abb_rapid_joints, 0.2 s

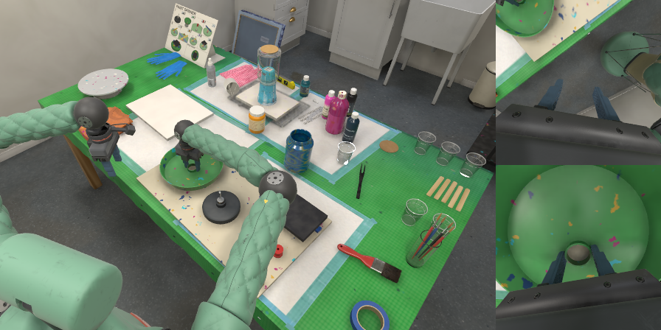R joints 96 3 -100 75 97 -82 71, 817 221 28, 1 0 -100, 0 -100 0, 48. L joints 115 65 -81 132 119 -106 5, 497 281 317, 0 -1 -100, -92 -39 0, 57. Torso joints 472. Base. Camera 8 -401 1061, 64 28 -72, 40 -92 0
T_ROB_R: MoveAbsJ [95.6,3.5,-99.9,75.5,96.9,-81.9,71.0], vmax, fine, tool0;
T_ROB_R: g_MoveTo 47.8;
T_ROB_L: MoveAbsJ [114.9,65.0,-80.8,131.5,119.3,-105.6,4.6], vmax, fine, tool0;
T_ROB_L: g_MoveTo 57.2;
Set_torso [471.8];
Set_base [0.0,0.0,0.0];

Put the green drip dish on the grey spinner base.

T_ROB_R: MoveAbsJ [96.2,3.5,-99.2,75.5,97.3,-82.8,71.0], vmax, fine, tool0;
T_ROB_R: g_MoveTo 36.2;
